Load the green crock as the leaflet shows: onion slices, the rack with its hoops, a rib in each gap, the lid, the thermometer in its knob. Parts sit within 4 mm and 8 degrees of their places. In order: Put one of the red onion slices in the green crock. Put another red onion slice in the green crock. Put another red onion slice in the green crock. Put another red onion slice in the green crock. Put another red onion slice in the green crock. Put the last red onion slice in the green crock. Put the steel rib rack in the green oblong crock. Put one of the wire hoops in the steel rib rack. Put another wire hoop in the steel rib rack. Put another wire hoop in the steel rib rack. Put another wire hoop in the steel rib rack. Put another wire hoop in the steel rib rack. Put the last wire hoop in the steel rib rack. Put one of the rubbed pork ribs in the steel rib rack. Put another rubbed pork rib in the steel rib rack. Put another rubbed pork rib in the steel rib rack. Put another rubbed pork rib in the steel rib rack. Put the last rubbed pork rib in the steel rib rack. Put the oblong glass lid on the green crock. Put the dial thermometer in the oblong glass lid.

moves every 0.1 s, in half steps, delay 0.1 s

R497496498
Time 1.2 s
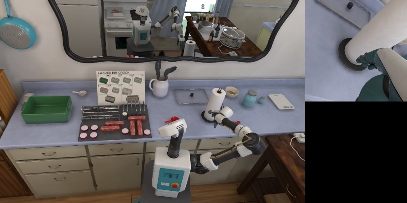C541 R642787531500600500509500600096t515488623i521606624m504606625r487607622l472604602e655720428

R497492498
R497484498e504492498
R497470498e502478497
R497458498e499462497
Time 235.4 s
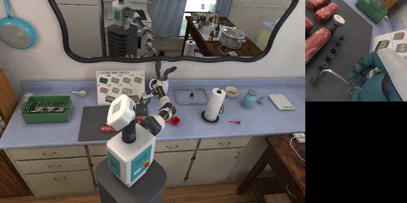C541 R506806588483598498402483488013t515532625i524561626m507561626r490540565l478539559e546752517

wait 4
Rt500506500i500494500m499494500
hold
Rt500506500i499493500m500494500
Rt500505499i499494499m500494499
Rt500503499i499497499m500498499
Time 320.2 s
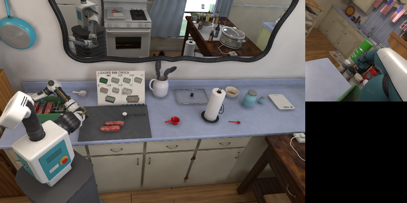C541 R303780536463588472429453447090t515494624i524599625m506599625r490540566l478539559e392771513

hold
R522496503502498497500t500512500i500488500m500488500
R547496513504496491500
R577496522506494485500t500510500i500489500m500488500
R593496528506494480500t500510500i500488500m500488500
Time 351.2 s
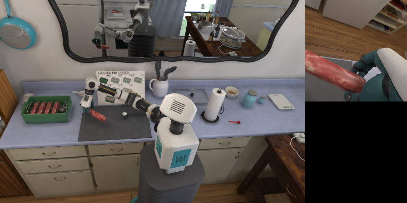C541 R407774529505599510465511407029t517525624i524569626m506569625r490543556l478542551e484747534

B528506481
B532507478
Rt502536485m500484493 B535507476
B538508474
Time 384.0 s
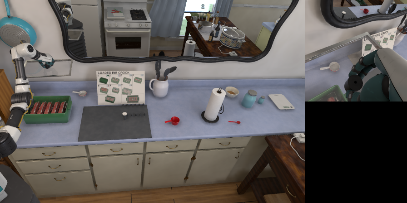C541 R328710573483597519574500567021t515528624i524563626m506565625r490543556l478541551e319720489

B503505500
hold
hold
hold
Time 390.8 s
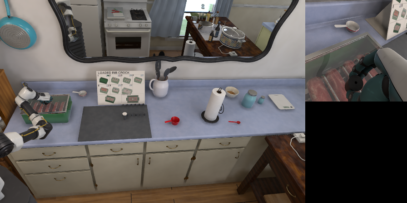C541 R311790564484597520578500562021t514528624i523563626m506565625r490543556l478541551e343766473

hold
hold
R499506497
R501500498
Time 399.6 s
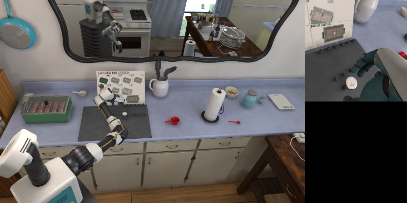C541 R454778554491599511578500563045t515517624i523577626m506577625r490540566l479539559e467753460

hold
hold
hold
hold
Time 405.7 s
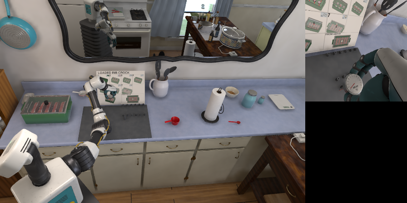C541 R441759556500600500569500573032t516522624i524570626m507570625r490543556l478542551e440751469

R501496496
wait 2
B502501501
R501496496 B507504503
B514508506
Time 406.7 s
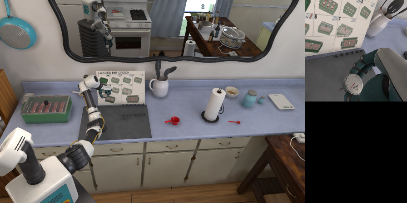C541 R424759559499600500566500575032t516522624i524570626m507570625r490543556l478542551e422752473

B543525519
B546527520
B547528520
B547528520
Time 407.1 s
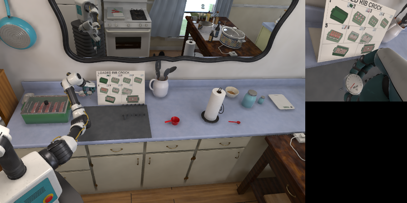C541 R392760565500600500562500578032t516522624i524570626m507570625r490543556l478542551e395751479

B546527520
B544526520
B540523518
B535520515
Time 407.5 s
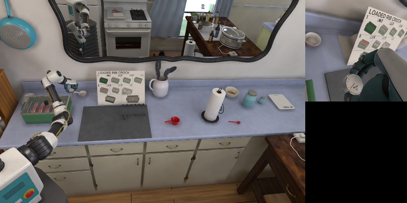C541 R361760568500600500558500581032t516522624i524570626m507570625r490543556l478542551e373751482

B529517513
B523514510
B517510507
B509505504
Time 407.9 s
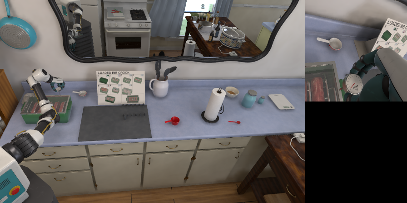C541 R337760570500600500555500584032t516522624i524570626m507570625r490543556l478542551e352751484

Rt501518496i498489497m499492498
hold
hold
hold
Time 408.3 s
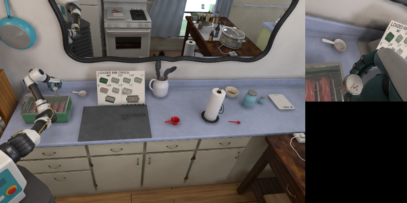C541 R335760570500600500554500584032t516522624i524570626m506569625r490543556l478542551e351751484

hold
R472496491500502500500
R451496486502506501500
R424496479503508499500
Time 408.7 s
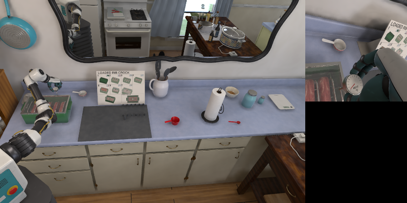C541 R334760569500600500555500584032t516522624i524570626m506569625r490543556l478542551e349751484

R411496477503510499500
R405502476503510499500
R414510477503510499500
R446526482
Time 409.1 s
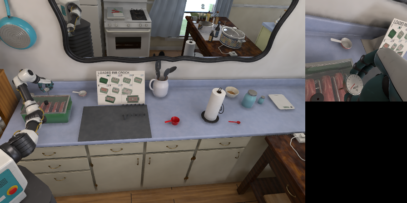C541 R317760566499600502560499580032t516522624i524570626m506569625r490543556l478542551e333751481

R481534492
R502526497
hold
R502496497
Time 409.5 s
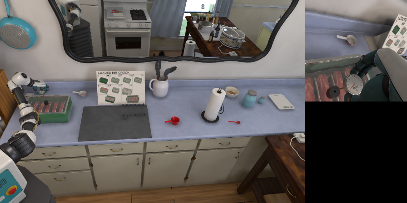C541 R310766564500600502562498579032t516522624i524570626m506569625r490543556l478542551e328753478

hold
hold
Rt500518496m500493498
hold
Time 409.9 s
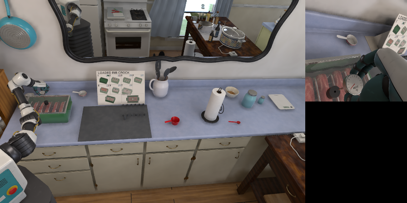C541 R310766564500600502562498579032t516522624i524570626m506569625r490543556l478542551e328753478

hold
hold
hold
R499508497498502499500
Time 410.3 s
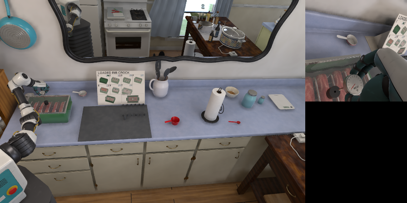C541 R310766564500600502562498579032t514522624i524569626m506570625r490543556l478542551e328753478

R499520497497504498500
R499524497
R501520498498502499500
R502514497
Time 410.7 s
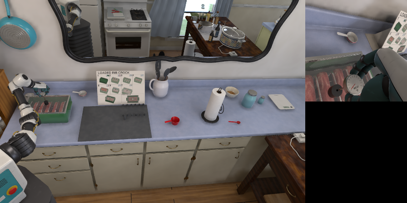C541 R310770564501600501563499578032t514522624i524569626m506570625r490543556l478542551e327753478

R502510497t503519496
R501508496
R501508496
R501506496
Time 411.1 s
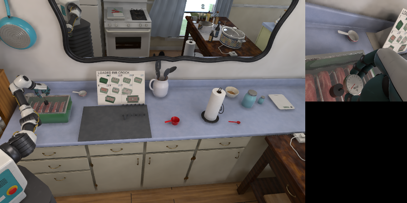C541 R310773565501600500563499577032t515522624i524570626m506570625r490543556l478542551e328754477

hold
hold
hold
R502516497
R502536497
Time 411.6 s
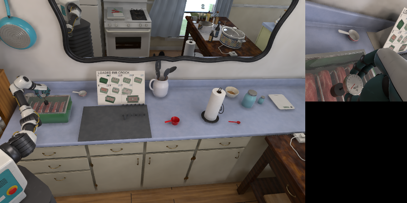C541 R310774565501600500563499577032t515522624i524570626m506570625r490543556l478542551e328755477

R502550497
R501546496
R501538496
R501526496
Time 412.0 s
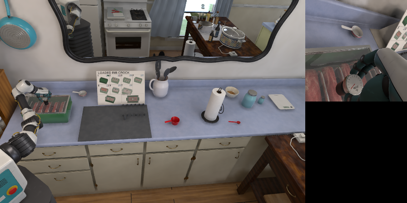C541 R311784565501600500563499577032t515522624i524570626m506570625r490543556l478542551e330759476

hold
R501500496
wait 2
Rt501509498i499495499m500496499
Rt501500500i500499500m500499500
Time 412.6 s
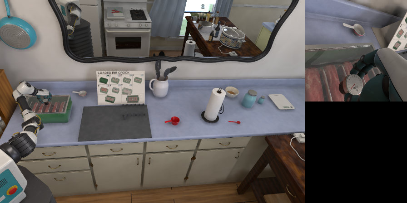C541 R311787564501600500563499577032t515522624i524570626m506570626r490543556l478542551e330760475

Rt500498500i500502500m500502500
Rt500496500i500504500m500504500
Rt500491500i500511500m500511500r500499502l500499501
Rt500483500i500518500m500518500r500496504l500500503
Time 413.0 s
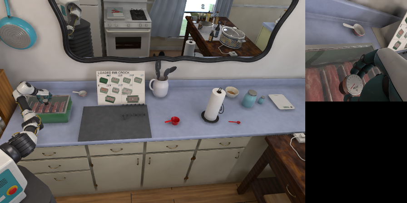C541 R311787564501600500563499577040t515518625i524573626m506573626r490543556l478542551e330760475

Rt500487500r500499505l500499503
Ri500507499r500499503l501498506
Rt500499500r500501504
Rl500500503
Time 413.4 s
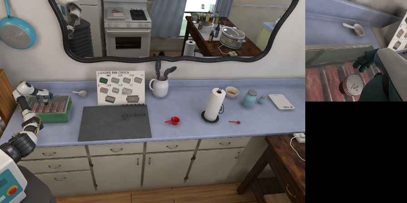C541 R311787565501600500563499577070t515504625i524589625m506589626r490541561l478539556e330760475

R501488496r500500503l500500502
R501474496
R501454496r500500502
R502442497r500500501
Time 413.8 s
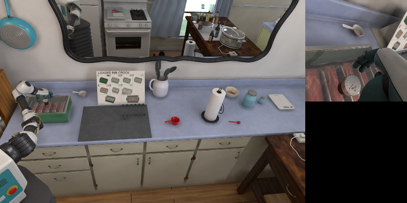C541 R311784564501600500563499577070t515504625i524589625m506590626r490541564l478539559e330760475

R492430487r500499501
R478424468r500499501
R458428444
R444446427
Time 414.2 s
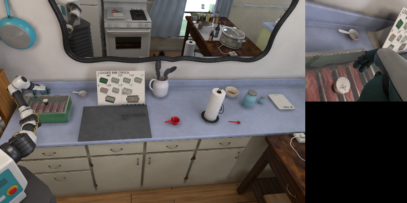C541 R308771561501600500563499577070t515504625i524589625m506590626r490540566l478539559e327756476

R442464426
R451476437
R471484458
R486490478
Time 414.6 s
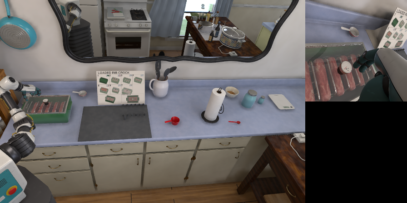C541 R297765548501600501563499577070t515504625i524589625m506590626r490540566l478539559e320758472

hold
hold
hold
hold
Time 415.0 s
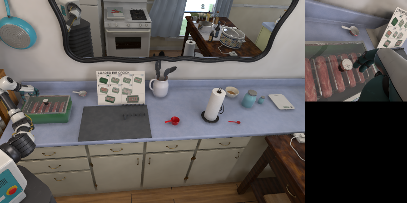C541 R296764547501600500563499577070t515504625i524589625m506590626r490540566l478539559e319758471

hold
hold
hold
hold
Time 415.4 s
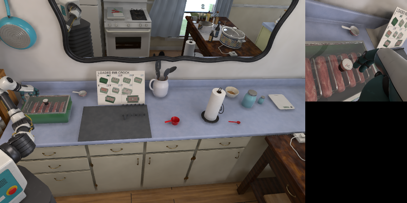C541 R296764547501600500563499577070t515504625i524589625m506590626r490540566l478539559e319758471

hold
hold
hold
hold
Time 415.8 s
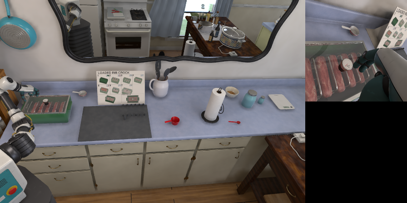C541 R296764547501600500563499577070t515504625i524589625m506590626r490540566l478539559e319758471

done
